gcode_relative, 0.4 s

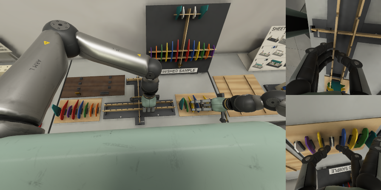R 339 -412 47, 34 14 -93, -5 99 14, 12, tips 0 -16 145, 23 101 130, 0 14 146, -23 102 130. L 334 -48 64, -13 2 -99, 99 0 -13, 0, tips 0 9 144, 23 -7 146, 0 -7 146, -23 -7 146. Base. Camera 116 -7 683, 45 -2 -89, -6 -100 0

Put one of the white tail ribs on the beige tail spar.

T1 G91 G1 X-1.4 Y1.2 Z-9.9 A0.0 B0.0 C0.0 S12.4
T2 G91 G1 X0.7 Y0.2 Z-10.4
